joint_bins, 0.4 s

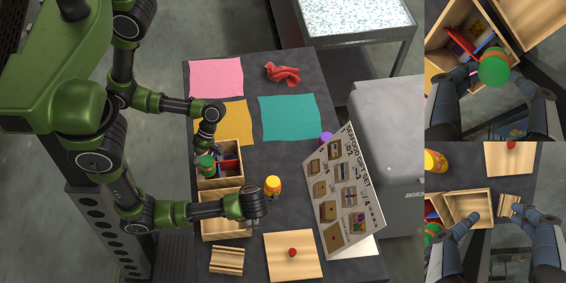R joints -3 -4 110 42 -106 96, 422 -132 245, 0 0 -100, 16 -99 0, 54, tips 0 -36 145, 12 35 147, -12 35 146. L joints -10 -26 115 37 -107 69, 250 127 168, 0 0 -100, -59 -81 0, 46, tips 0 30 145, 12 -33 146, -12 -32 146. Torso joints 843. Base. Camera 429 -766 1566, -9 57 -81, 100 7 -7

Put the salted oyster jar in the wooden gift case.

128 128 128 128 128 128 109 128 128 128 128 128 128 128 128 128 128 132 101 125 147 114 63 128 128 128 128 128 128 128 128 128 128 128 128 128
